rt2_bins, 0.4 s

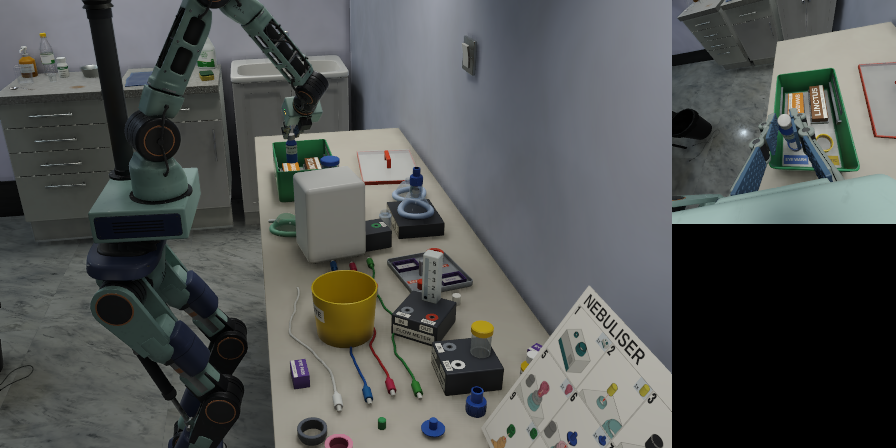R 353 359 200, -21 74 -64, 96 28 1, 22. Base. Camera 362 -1514 793, 6 90 -43, 100 -7 -2

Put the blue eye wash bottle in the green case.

0 126 131 107 129 127 126 229 128 128 128
